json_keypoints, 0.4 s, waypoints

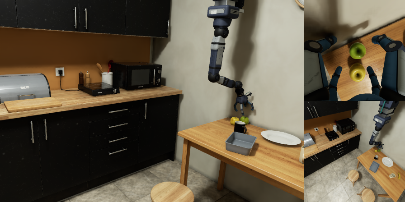R 331 -105 884, 42 -13 -90, -86 -37 -35, 116, tips 0 -66 146, 66 0 146, 0 66 146, -66 0 146. Base. Camera -1583 -1086 1431, 63 74 -25, 77 -64 5
{"arm": {"points": [280.8, -88.7, 991.7, 389.5, -79.3, 907.5, 272.9, -129.9, 860.4], "thumb": [0.0, -65.7, 146.3], "index": [65.8, 0.0, 146.3], "middle": [0.0, 65.8, 146.3], "ring": [-65.8, 0.0, 146.3]}, "base": [0.0, 0.0, 0.000]}

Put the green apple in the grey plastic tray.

{"arm": {"points": [274.2, -92.6, 955.6, 369.9, -89.6, 865.1, 275.0, -128.7, 828.9], "thumb": [0.0, -54.1, 146.3], "index": [49.6, 0.0, 146.3], "middle": [0.0, 49.6, 146.3], "ring": [-49.6, 0.0, 146.3]}, "base": [0.0, 0.1, 0.000]}
